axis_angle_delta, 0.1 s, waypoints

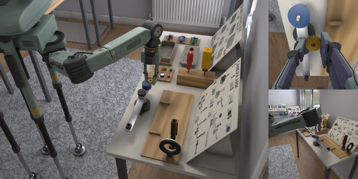R 699 -44 150, -2 -16 -99, 98 -17 0, 28. Base. Camera 810 -1052 975, -14 74 -66, 99 14 -5

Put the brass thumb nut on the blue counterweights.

position: -2.1 3.5 -1.0; rotation: 0.93 0.09 -0.36 0.6; gripper: 1.7
base: 0.0 0.0 0.0
